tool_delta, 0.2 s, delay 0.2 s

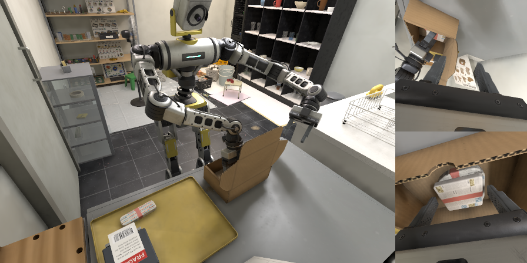R 183 613 579, 19 94 -28, 83 0 56, 100. L 404 467 651, -50 64 -58, 76 0 -65, 60. Base. Camera 1451, 1 57 82, 100 -2 0

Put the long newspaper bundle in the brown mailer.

R491481428 L500500500 B500500500
